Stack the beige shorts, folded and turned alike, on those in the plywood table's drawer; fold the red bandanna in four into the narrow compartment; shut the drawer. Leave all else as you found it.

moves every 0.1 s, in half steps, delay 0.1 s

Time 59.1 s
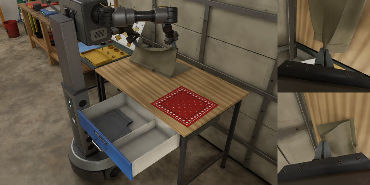C535 R566712710537588528432547443003e540624634 L487738781531592525430540441005e399700748

R548538538507500492500 L525518521497500502500
R546540535507500492500 L525518521
R541542536505500493500 L522520518500500503500
R540544535505500493500 L520522520498500504500
R539548533503500495500 L520524520
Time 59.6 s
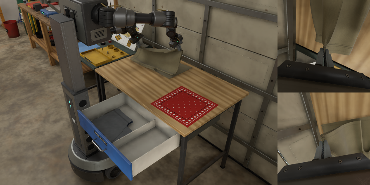C535 R577722718541585531435552445003e537633643 L493743785529593523429537440005e405696754

R536550530 L519526518497498502500
R533548525502500496500 L517524515
R527544522 L514520512497500502500
R520534515 L512516509
R513522510502500499500 L507512505
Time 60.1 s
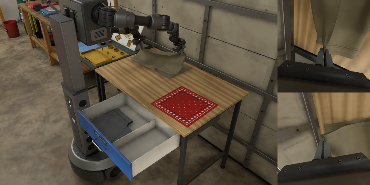C535 R584733725543584533436554445003e530643653 L497748789527594521428534439005e410691757

R507512505
hold
L500498500
hold
hold
hold
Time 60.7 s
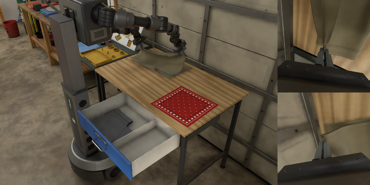C535 R585734725543584533436554446003e529645655 L498749789527594521428534439005e410691757

hold
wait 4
R492492493 L495496497
R483482485498500501500e520472480 L492492493
R473470475497500502500e527460463 L486486488502500499500
R462462468497500505500 L483480485503500498500
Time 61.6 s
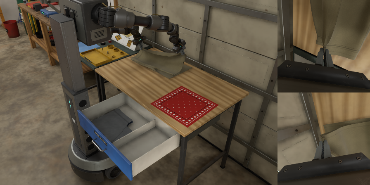C535 R582731723543584532436553445003e532640651 L497748788527594521428535439005e409692757

R457460465497500505500 L479480483
R456458463497500505500 L481480482503500498500
R456460463497500505500 L481480482
R456462463495500507500 L481482482503500498500
R454462465495500507500 L479482483
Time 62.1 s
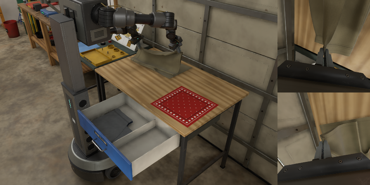C535 R572722715539587530433549444003e538632639 L492743784529593523429537440005e403697753

R454462465495500507500 L479482483500500497500
R453462463497500505500e512462467 L479482483500500497500
R453464463495500507500e511464471 L480482480503500498500
R452464462495500507500 L480484480503500498500
R452466462493500508500 L478484482503500498500
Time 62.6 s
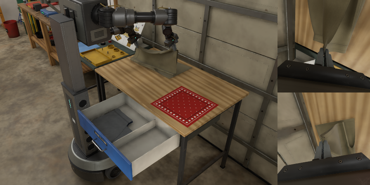C535 R561713706535590527431544442003e541624631 L487739780531592525430540441005e399701748

R452468462495500507500 L478486482
R452466462495500507500 L478484482503500498500
R452468462495500507500 L478484482
R452468462493500508500 L478484482502500496500
R454472465493500508500 L479488483
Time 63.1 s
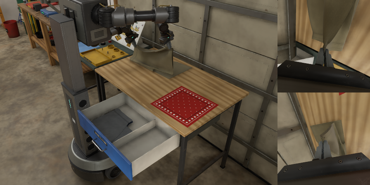C535 R550705697530592524429539441003e542619625 L482735775533591526431542442005e394704743

R458476469494500505500 L483490485502500499500
R469482476495500504500e501480494 L486492488502500499500
R479486483e499482496 L491494492e489504493
R490494490
L497500500
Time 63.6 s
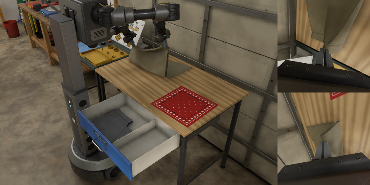C535 R543701692528594521428535440003e542615623 L479734773534590527431543442005e392706740

hold
hold
hold
hold
hold
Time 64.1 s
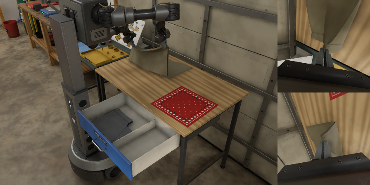C535 R543701692528594521428535440003e542615623 L479734773534590527431543442005e392706739

hold
hold
R500498500498500501500
hold
hold
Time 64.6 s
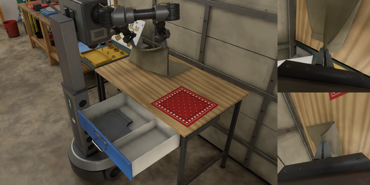C535 R543701692527594521428534439003e542615623 L479734773534590527431543442005e392706739

hold
hold
hold
hold
hold
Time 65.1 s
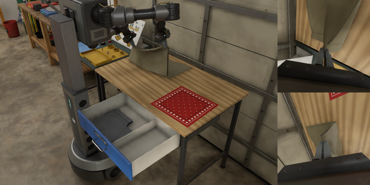C535 R543701692527594521428534439003e542615623 L479734773534590527431543442005e392706739

hold
hold
hold
hold
R504508505502500499500 L501504502
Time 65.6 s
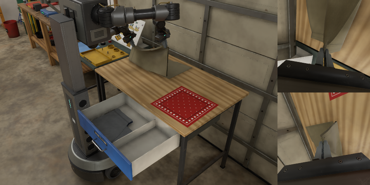C535 R543701692527594521428534440003e542615623 L479734773534590527431543442005e392706739

R511518511 L507508505
R520532520502500499500 L512514509
R527540525503500498500 L514518512
R529546528 L516520513500502503500
R532546528503500495500 L517520515
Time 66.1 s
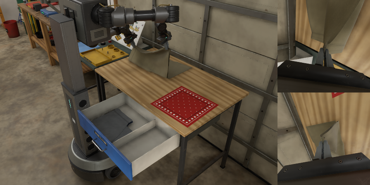C535 R548709696528593522428536440003e542620626 L482737775534590527431543442005e392704744

R531544526503500495500 L516520513498500501500
R533546525505500493500 L516520513498500501500
R533544525505500493500 L514520514497500502500
R533546525505500493500 L516520513
R533544525505500493500 L516520513498500501500
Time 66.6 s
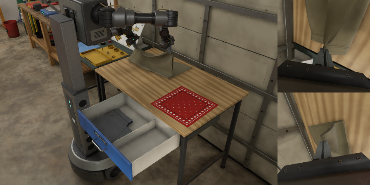C535 R556720703532591525430541441003e540629630 L485742778532591525430540441005e395701749

R534544527505500493500e492528522 L516520513498500501500
R532544528505500493500e490530526 L514518514498500501500
R532544528505500493500e490528526 L513520513498500504500
R531544526503500495500 L514520514
R534542527503500495500 L516520513497500502500
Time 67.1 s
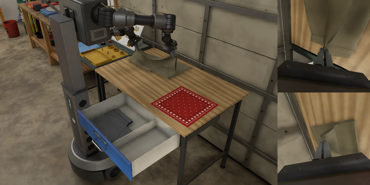C535 R564731709536589528432546443003e538636636 L489747782530593524429538441005e399699753

R534544527503500495500 L516520513
R534546527503500495500 L516518513498500501500
R534544527503500495500 L516518513500500503500
R532542528506500495500 L517518515498500504500
R532542528506500495500 L517520512
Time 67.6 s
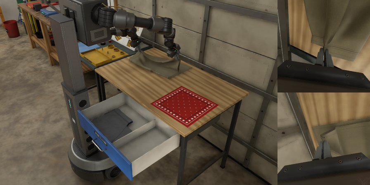C535 R572741716539587531434550444003e533645644 L493752785528594522428535440005e404695756

R534542527503500495500 L516518513497500502500
R531538526503500495500 L513518513
R526534523 L513514513498500501500
R520526520502500496500 L509512508
R516518513502500496500 L507506505
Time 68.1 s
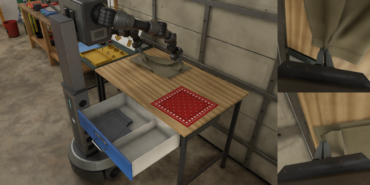C535 R579750722542585533435553445003e525654654 L496756788526594521427533440005e410691758

hold
R503502500 L500502500
hold
L500500500
hold
L500498500498500501500
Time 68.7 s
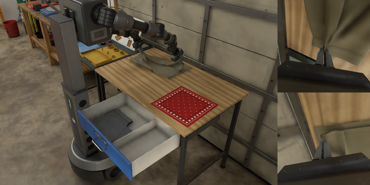C535 R580751722543584533436554446003e523656656 L497757788526594521428533440005e410691758

hold
hold
R500498500e506498498 Le500506503
Re512498493 Le498514501
Re517500489 Le498522501
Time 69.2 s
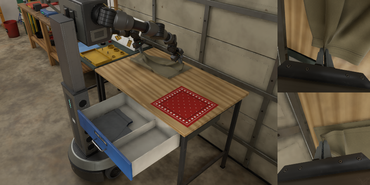C535 R580751723543584533436554446003e524656656 L497757788526595520427533439005e410692758

Re517502486 L500498500e499526498
Re519504485 Le500530497
Re519506485 Le499534496
Re520508484 Le501540494
Re520508484 Le502542493
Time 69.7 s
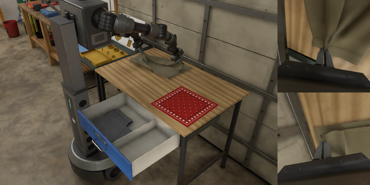C535 R580751722543584533436554446003e528657652 L497757788526594520427533440005e410699757

R500498500e520510484 Le507546492
Re519510485 Le508546491
Re518512484 Le511548489
Re516514485 Le513548484
Re514514486 Le516546485
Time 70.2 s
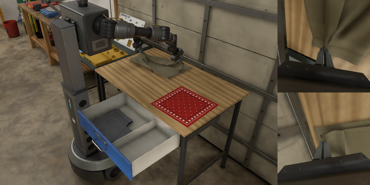C535 R580751722543584533436554446003e533660649 L497757788526595520427533439005e412711755

Re513514487 Le516544485
Re511514489 Le518542484
Re510514490 Le519542482
Re508516491 Le521542481
Re508516491 Le522540483
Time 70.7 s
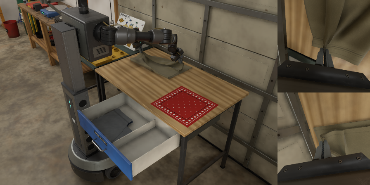C535 R580751722543584533436554446003e536664646 L497757788526594520427533440005e417721751

Re508516491 Le524538481
Re507516492 Le524536481
Re507516492 L500500500e524536481
Re505516493 Le525536483
R500500500e503514495 Le522530485
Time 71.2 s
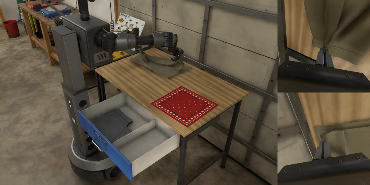C535 R580751722543584533436554446003e537667644 L497757788526594520427533439005e422730746

Re503512495 Le517522489
R500500500e502510496 L500500500e512516493
Le509514495
R500502500
hold
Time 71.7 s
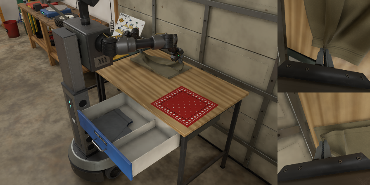C535 R580751722543584533436554446003e538670643 L497757788526595520427533439005e425734744

hold
hold
hold
R505504503 L501504502
R511510507 L504508505500500503500
R520518512498500501500 L509510508497500505500
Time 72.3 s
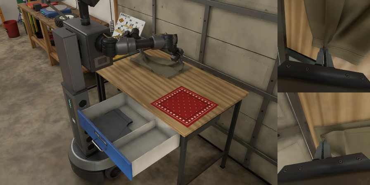C535 R581752723543584533436554446003e537670644 L497757788525595520427532439005e425734745

R525524516 L511514511495500507500
R528528519500500503500 L513516510495500507500
R526530517500500503500 L511516511497500505500
R526528517498500501500 L511514511497500505500
R528526516498500501500 L511514511495500507500
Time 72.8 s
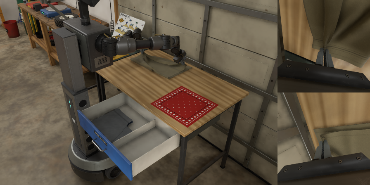C535 R587759727540586532435552445003e533676653 L500761791520597517426526438005e427729750

R525524516 L510514510495500507500
R524522514498502501500 L509514508495500504500
R519518511 L508510507497500502500
R513510507 L504506505
R508504504499500498500
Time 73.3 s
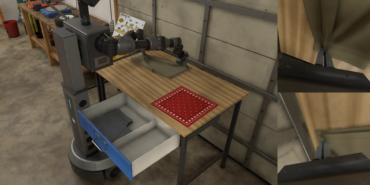C535 R592763730539586531434550445003e526682664 L502764793517598513425521438005e429726754

R503502500 L500500500
hold
hold
hold
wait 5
R504500502500500500510 L502500503498500501510
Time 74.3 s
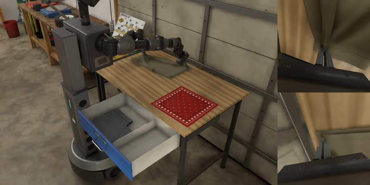C535 R592764730540586531434550444003e525683666 L502764793517598513425522438005e428726754

R507500505502500499500 L507500505498500501511
R509498508503500498500 L510498510
R512496509503500495511 L513498510500500500509
R512494509505500493500 L513494510
R512494509505500493509 L513494510500498500506
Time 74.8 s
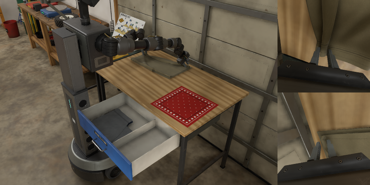C535 R595763732542585533435553445022e523684668 L505764795516598513425521437025e430722757

R513492507505500493500 L513492510
R512490509505500493500 L515490509502500499500
R509488508505500493500 L512486509
R507484505503500495503 L511484507503500498503
R505484503503500495500 L509482505502500496500
